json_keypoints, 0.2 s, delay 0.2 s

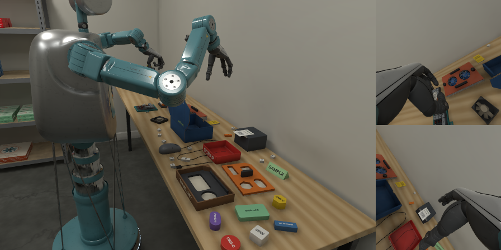R 560 -224 1167, 3 1 -100, 94 33 3, 96, tips 15 -12 123, 21 106 124, 4 106 125. L 430 299 1105, 5 -3 -100, -95 -31 -4, 12, tips 18 -28 106, 18 -66 108, 7 -44 74. Base. Camera 61 -1138 1358, 35 86 -38, 93 -36 3
{"right": {"points": [556.2, -225.9, 1287.3, 505.3, -243.8, 1165.4, 614.6, -205.1, 1169.3], "thumb": [15.0, -12.0, 123.1], "index": [21.2, 105.6, 124.3], "middle": [4.0, 106.3, 125.3]}, "left": {"points": [423.8, 302.4, 1225.0, 415.0, 294.2, 1104.5, 445.4, 304.2, 1105.9], "thumb": [17.6, -28.1, 106.1], "index": [17.5, -66.1, 107.6], "middle": [6.6, -44.1, 73.9]}, "base": [0.0, 0.0, 0.000]}

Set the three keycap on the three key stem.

{"right": {"points": [556.6, -226.0, 1286.8, 505.7, -243.8, 1164.9, 615.0, -205.1, 1168.8]}, "left": {"points": [398.0, 179.4, 1229.8, 389.2, 169.0, 1109.5, 419.1, 181.6, 1110.6], "thumb": [17.5, -28.0, 106.0], "index": [17.8, -66.4, 107.6], "middle": [6.6, -44.1, 74.1]}, "base": [0.1, -0.2, 0.000]}
